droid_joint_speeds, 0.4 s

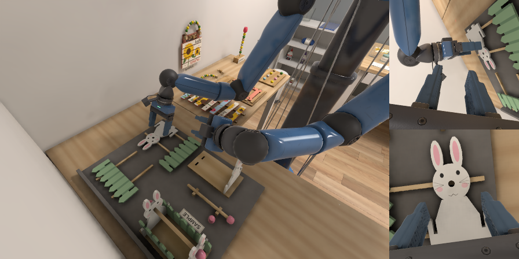R joints 40 14 96 13 -94 143, 493 -495 857, 36 0 -93, 0 -100 0, 77. L joints -31 42 63 61 -87 -14, 516 -271 1028, -31 -84 -45, 63 18 -76, 36. Torso joints 667. Base. Camera 877 -34 1438, -58 -40 -70, -61 79 5

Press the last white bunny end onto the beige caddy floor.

[-0.04, 0.02, -0.23, -0.01, 0.22, -0.01, 0.18, 0.00, 0.00, 0.01, 0.00, 0.00, 0.00, 0.62, 0.000, 0.000, 0.000, 0.000]
